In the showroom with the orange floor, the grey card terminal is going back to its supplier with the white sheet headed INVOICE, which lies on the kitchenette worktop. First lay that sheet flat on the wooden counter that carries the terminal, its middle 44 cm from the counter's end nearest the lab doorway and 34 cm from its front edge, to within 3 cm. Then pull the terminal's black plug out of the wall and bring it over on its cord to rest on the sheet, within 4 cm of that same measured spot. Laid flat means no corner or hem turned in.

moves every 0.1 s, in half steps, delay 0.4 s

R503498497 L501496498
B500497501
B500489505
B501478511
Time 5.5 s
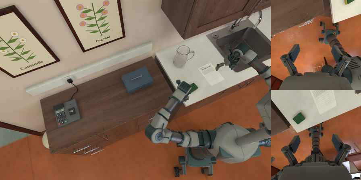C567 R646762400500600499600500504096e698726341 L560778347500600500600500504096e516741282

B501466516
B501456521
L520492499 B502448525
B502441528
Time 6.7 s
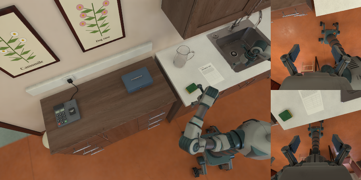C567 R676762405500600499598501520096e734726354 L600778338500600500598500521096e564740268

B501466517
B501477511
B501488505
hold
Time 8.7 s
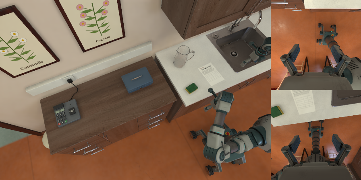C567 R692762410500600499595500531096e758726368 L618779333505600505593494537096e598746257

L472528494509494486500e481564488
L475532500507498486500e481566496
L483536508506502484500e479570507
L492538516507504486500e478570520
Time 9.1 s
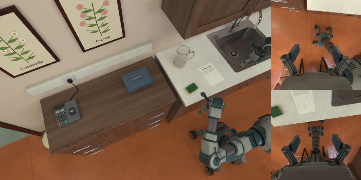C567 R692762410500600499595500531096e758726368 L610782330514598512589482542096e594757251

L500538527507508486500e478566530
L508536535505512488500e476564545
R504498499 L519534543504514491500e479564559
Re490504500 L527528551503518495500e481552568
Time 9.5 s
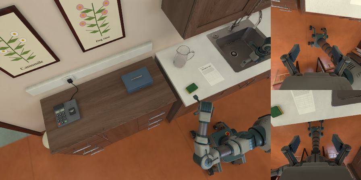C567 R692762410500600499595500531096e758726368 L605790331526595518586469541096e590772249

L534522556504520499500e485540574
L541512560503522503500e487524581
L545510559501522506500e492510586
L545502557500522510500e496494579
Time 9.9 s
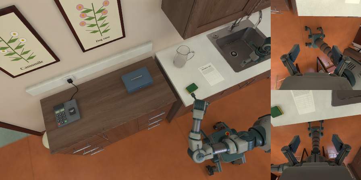C567 R692762410500600499595500531096e758726368 L607799340536592519586460532096e586785258

L546496553501522512500e501486580
L545490549502522516500e505472573
Re491506504 L541490544500520518500e508468568
L538486538501518520500e511462561
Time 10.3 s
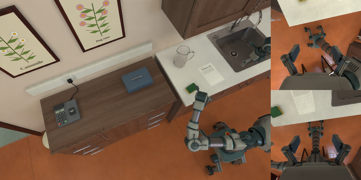C567 R692762411500600499595500531096e758726368 L615802352536592513591462517096e583791275

Re491508504 L532486531499514521500e513462554
L527482528501512520500e515458546
L522484523501510520500e515458537
L519482518500510518500e516458531
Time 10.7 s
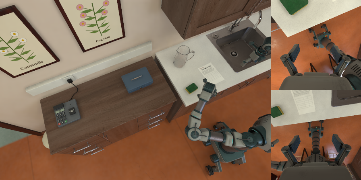C567 R692762410500600499595500531096e758725368 L623801363526596508597474502096e584785291

L516482515500508516500e514464525
L513486511501504514500e511476520
L508488508501502512500e510478514
L505492503500502508500
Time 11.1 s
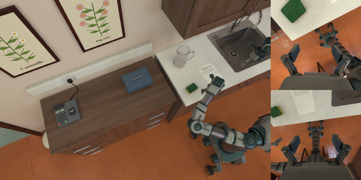C567 R692762411500600499595500531096e758726368 L629798370510599505599491493096e588774303

L504494501501502504500
hold
hold
hold
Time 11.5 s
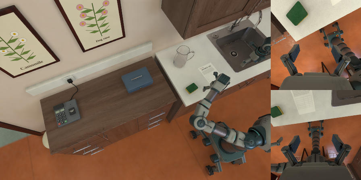C567 R692762410500600499595500531096e758726368 L630796372501600505600499490096e590769306

hold
L503496497
L505494497
hold
L506494499
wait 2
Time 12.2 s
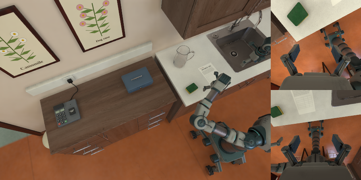C567 R692762411500600499595500531096e758726368 L630796372501600505599500490096e590769306

R501526485502510510497 L515510527500498500489
R497556470505518519493 L530524557500494500473
R499574463504524526500e572490509 L541534578500492502500
R498578459505526528496e573504520 L546536590502490501469
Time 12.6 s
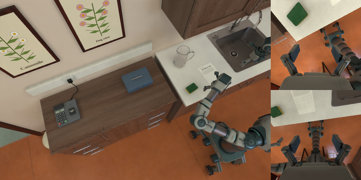C567 R692762410500600499595500531096e758726368 L631795372501600505599500490096e590769306

R496580458505526528500 L547538594504490499500
R494580456503526528496 L547540592504490499479
R491578455503526528500e540508511 L544540590504490501500
R491578455505526528496e531508509 L544540590504490501477
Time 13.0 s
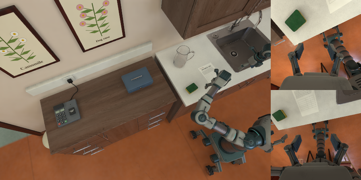C567 R691772406489599503597510520089e769723368 L635800382500600505600500493069e594769316

R492578457505528530500e518508508 L545538594504490501500
R494578458505528530497e508508508 L545540592504490501469
R496576458505524528500e491504506 L543536586504488501500
R496574458504524526496e473498498 L540536581504488501500
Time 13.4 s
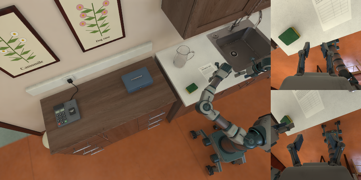C567 R689790397472595510596528501080e781724370 L645809402500600506600500501038e605771332

R496568460504522524500e464504505 L532536573504492501500
R497560462503520522497e470526528 L521542563
R497548470501522522500e483546549 L509542553
R495536479502522524500e489560558 L500546541
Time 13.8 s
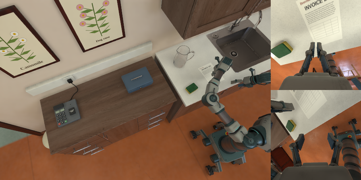C567 R687807390456587522587547485073e782724370 L654818422499600506600500509000e619774347

R494538485503520522500 L495530524
R495550487504518518500 L498510507
R494560491504516516500e466586555
R493562496504514516500e464588548
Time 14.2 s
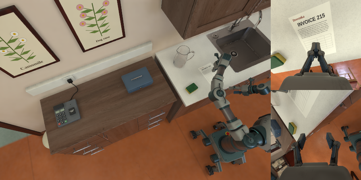C567 R686821383447578533574561472066e776728375 L658827436499600507599500512000e634779356

R493560504504516518500e467590543
R494554510504518518500
R497534505503512514500
R500510500
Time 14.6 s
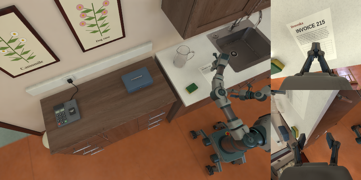C567 R685832381442570542560572465066e771744387 L658831440499600508599500512000e637781358

hold
hold
hold
hold
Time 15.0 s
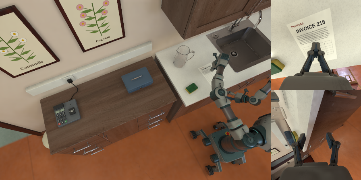C567 R683843383439562550547579461066e765761394 L658831440499600508599500512000e637781358

L500498498
R501496498
hold
hold
L500510498
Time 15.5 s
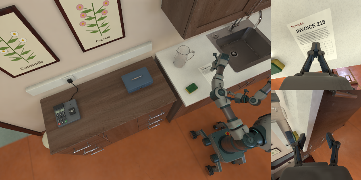C567 R683843383439561550547579461066e765761394 L658831440499600508599500512000e637781358

L498522500
L496528501
L497526503
L497524503502498500500
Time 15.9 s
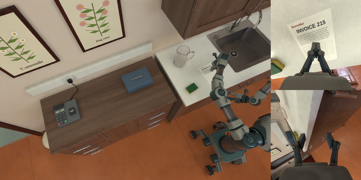C567 R683843382439561550547579461066e766761394 L657831440499600508599500512000e637781358

L498522500
L500514498
L500502498500500500500
hold
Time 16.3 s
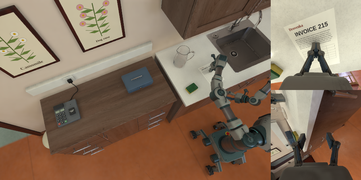C567 R683843382439561550547579461066e766761394 L656838441499600508599500512000e638784358

hold
L512504474500502500500
L524504447
L531504431500504500500
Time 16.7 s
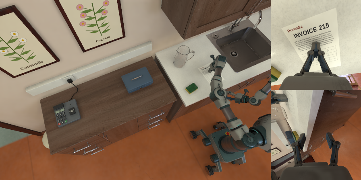C567 R683843382439561551547579461066e765761394 L656840441499600508599500513000e638786358

R500496498 L532504429
L532504429498504499500
L532504429e466496479
L532504429498504500500e471494480
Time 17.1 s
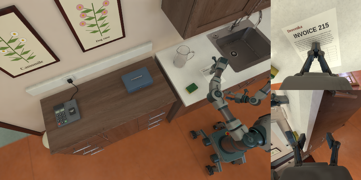C567 R684843382439561550547579461066e766761394 L659840435499600509599500512000e632785356

L532504429498504500500e475500483
L530504435e483500488
L526504444498502499500
L516504465
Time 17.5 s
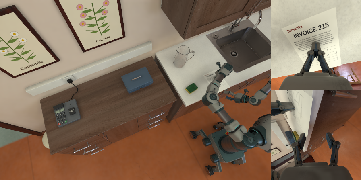C567 R683843382439561550547579461066e766761394 L666840421499600510600500509000e622784350

hold
hold
hold
hold
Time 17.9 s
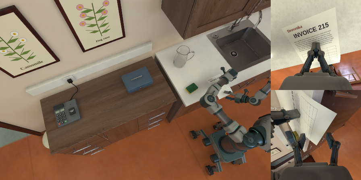C567 R683843382439561550547579461066e766761394 L671840409499600510600500507000e617783346

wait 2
R500488502500500500474
R499478504500500500460
R498472507500502500460
R498472507500502500462
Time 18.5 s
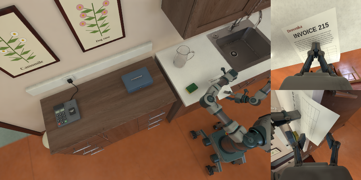C567 R683843382439561551547579461066e766761394 L671840408499600509600500507000e616783346

R499482504
hold
hold
R501498498500500500484
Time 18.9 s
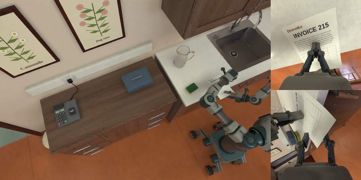C567 R683839383439561551547579460035e767758393 L671840408499600509600500507000e616783346

hold
hold
hold
R502492500 L501498496
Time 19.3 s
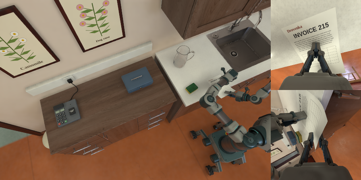C567 R683837384440561551547579460015e768757393 L671840408499600509600500507000e616783346

R498468509e514472490 L494472493
R492440518e524448480 L481442488
R489420523e533440474 L456430478
R488412526e536438469 L432440467
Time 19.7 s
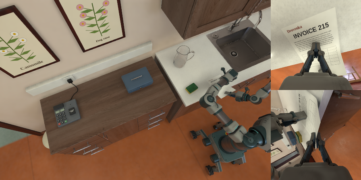C567 R683838384440561551547579460001e768757393 L671840408499600509600500507000e616783346

R487408530503500505500e536446469 L417450462
R485408532508500508500 L412458459
R484406535511500510500 L413458455
R484404537509500512500e530472478 L420456449
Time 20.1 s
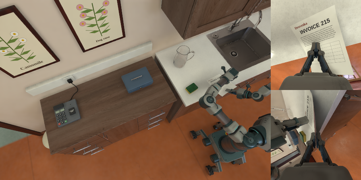C567 R681827388440561551547579460001e772748389 L667831406499600509600500507000e613778342

R486402536510500514500e528474479 L437452435496494501500
R486402536512500514500e524478480 L455448422492486502500
R486402536511500512500e518480481 L473446414492482500500
R486402536511500512500e515482484 L482446410492480500500
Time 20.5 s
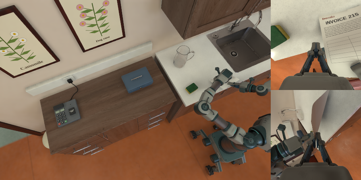C567 R678808395437556553543583464001e779737383 L648822397500600509600499507000e601776329

R486402536512500514500e511484485 L486446409492480500500
R488408536512500514500e507488486 L489446410492482500500
R491422531509500510500 L492454424492484500500
R493440522506500509500 L494464442492488500500
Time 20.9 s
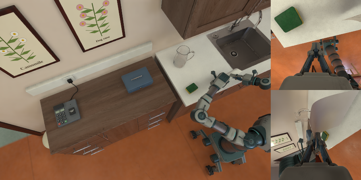C567 R674787403432547557536588470001e785731377 L638811382500600506599499515000e593772314

R497466511 L498480467
L502492489
R504496499
hold
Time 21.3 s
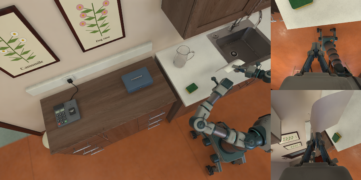C567 R671768410429537560528593476001e787727373 L635801364499600502596500528000e589770302

L504496499500498500500
hold
L501498498500500500500
L501498498
